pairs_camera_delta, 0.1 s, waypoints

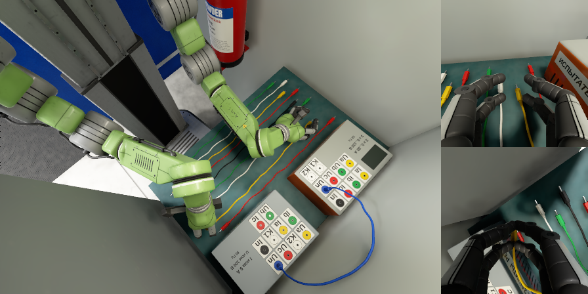R -45 221 599, 4 63 77, -19 -75 63, 0, tips 18 -3 145, 18 6 147, -18 6 146, -18 -9 145. L 305 -97 737, 76 -34 56, 56 78 -28, 28, tips 18 22 146, 18 -22 146, -18 -22 147, -18 22 147. Base. Camera 746, -6 -30 -95

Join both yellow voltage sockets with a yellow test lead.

R: position x=+1 y=+0 z=+1 thumb thumb_x=+0 thumb_y=+36 thumb_z=-30 index index_x=+0 index_y=-51 index_z=-51 middle middle_x=+0 middle_y=-50 middle_z=-48 ring ring_x=+0 ring_y=+48 ring_z=-44 | L: position x=+0 y=+0 z=+0 rotation rx=+0.1 ry=+0.0 rz=+0.0 grip=-1 thumb thumb_x=+0 thumb_y=-1 thumb_z=+0 index index_x=+0 index_y=+0 index_z=+0 middle middle_x=+0 middle_y=+0 middle_z=+0 ring ring_x=+0 ring_y=+0 ring_z=+0 | base forward=+1 left=+0 turn_left=+0.0
